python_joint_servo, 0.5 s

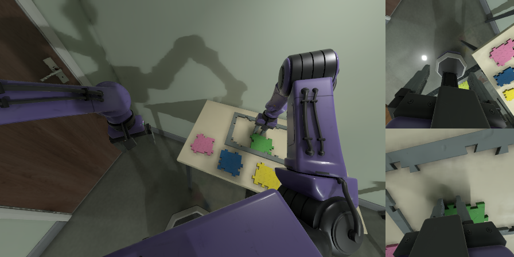R joints 125 19 -34 92 43 -42 -8, 429 -539 18, 1 0 -100, -66 -75 -1, 31. L joints 163 3 29 115 4 -62 51, 414 90 227, 0 0 -100, 0 -100 0, 94. Torso joints 710. Base. Camera 121 -24 639, 58 -19 -79, -31 -95 0
right.servo_j([2.180, 0.327, -0.597, 1.607, 0.746, -0.740, -0.147])
right.gripper.move(0.031)
left.servo_j([2.851, 0.050, 0.498, 2.002, 0.062, -1.074, 0.898])
left.gripper.move(0.094)
torso.move(0.710)
base.move(0.000, 0.000, 0.000)

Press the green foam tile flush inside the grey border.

right.servo_j([2.224, 0.310, -0.616, 1.646, 0.741, -0.749, -0.148])
right.gripper.move(0.026)
left.servo_j([2.851, 0.050, 0.498, 2.003, 0.062, -1.073, 0.898])
